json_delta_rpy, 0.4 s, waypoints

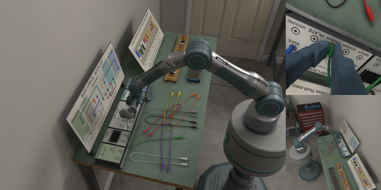R 705 83 75, 16 4 -99, -22 98 0, 10. Base. Camera 252 995 1328, 26 -63 -73, -94 -33 -5

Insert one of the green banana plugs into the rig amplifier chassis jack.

{"arm": {"position": {"x": -0.6, "y": -0.5, "z": 0.5}, "rotation": {"roll": -0.5, "pitch": 0.0, "yaw": 0.0}, "grip": 0.28}, "base": {"forward": -0.1, "left": 0.0, "turn_left": 0.0}}
